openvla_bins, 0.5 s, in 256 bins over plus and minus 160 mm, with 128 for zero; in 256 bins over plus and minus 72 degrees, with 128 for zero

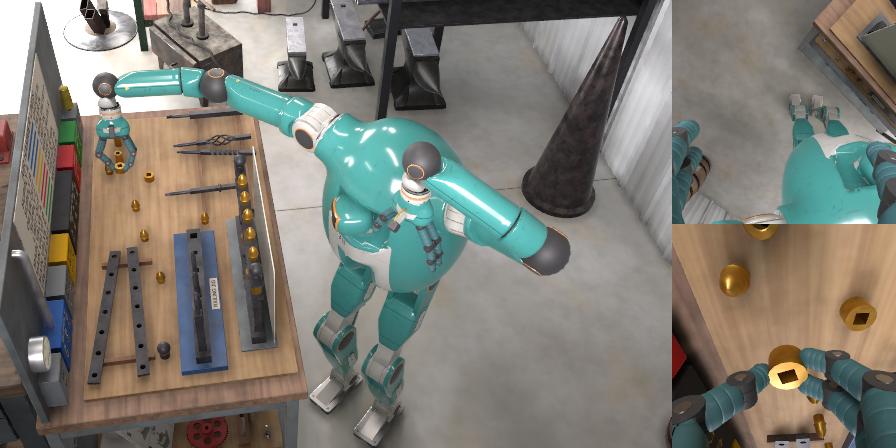R -620 -166 2159, 2 89 45, 98 -10 17, 19, tips 0 -17 144, 12 20 146, -12 18 145. L 145 42 1566, -6 68 74, -78 -49 39, 126, tips 0 75 145, 12 -74 147, -12 -74 147. Base. Camera 2446, 6 -68 -73

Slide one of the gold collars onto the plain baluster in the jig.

138 135 109 128 129 129 8 128 128 128 128 128 128 128 128 128 128 128 128 128 128 128 255 128 128 128 128 128 128 128 128 128 128 128 128
